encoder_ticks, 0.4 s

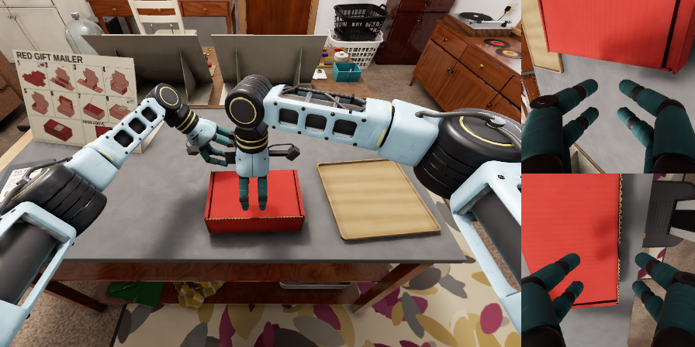R joints 90 11 -90 82 95 -92 -111, 456 16 924, -9 0 -100, -100 -2 9, 59, tips 19 -38 131, 19 37 131, -19 37 131, -19 -38 131. L joints 69 18 -58 40 98 -80 -76, 622 91 879, -2 -65 -76, -3 76 -65, 22, tips 19 19 131, 19 -19 131, -19 -19 131, -19 19 131. Torso joints 655. Base. Head 0 49. Camera 133 1 1357, 66 0 -75, 0 -100 0
3071,2173,1020,2977,3125,1006,790,59,19,-38,131,19,37,131,-19,37,131,-19,-38,131,2833,2253,1383,2508,3162,1139,1188,22,19,19,131,19,-19,131,-19,-19,131,-19,19,131,655,0,0,2048,2049,2601

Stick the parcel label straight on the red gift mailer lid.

3061,2172,1017,2976,3116,1013,790,59,19,-38,131,19,38,131,-19,37,131,-19,-38,131,2827,2245,1381,2492,3161,1145,1174,22,19,19,131,19,-19,131,-19,-19,131,-19,19,131,671,0,0,2048,2049,2601
